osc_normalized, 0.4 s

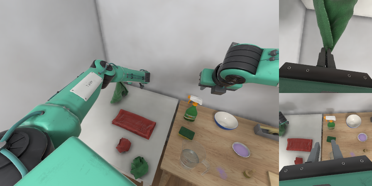R 600 45 1259, 55 19 -82, 34 -94 0, 32. L 728 613 1008, -3 94 -34, -100 -3 0, 3. Base. Head 34 42. Camera 127 49 1588, 61 41 -67, 56 -83 0

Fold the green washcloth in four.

[0.001, 0.002, 0.001, 0.000, 0.000, 0.000, 0.41, -0.002, -0.001, 0.017, 0.001, -0.014, -0.007, 0.99, 0.000, 0.000, 0.000, 0.000, 0.000]
